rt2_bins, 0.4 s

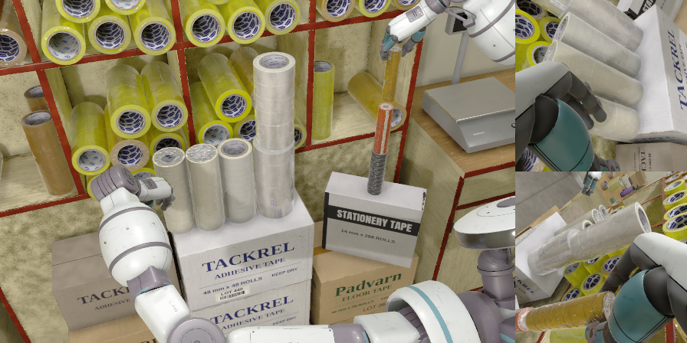R 797 -57 1401, 42 0 -91, -1 100 0, 19, tips 21 31 153, 22 85 155, 9 55 79. L 693 705 1105, 35 18 -92, -49 87 -1, 55, tips 21 -20 153, 30 -95 155, 6 -95 155. Camera -419 690 2122, 74 -20 -64, -29 -96 -4

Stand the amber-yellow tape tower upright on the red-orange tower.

0 129 128 119 128 128 128 247 128 128 128 128 128 128 128 128 128 128 128 128 128 128 128 135 128 128 128 128 128 128 128 128 128
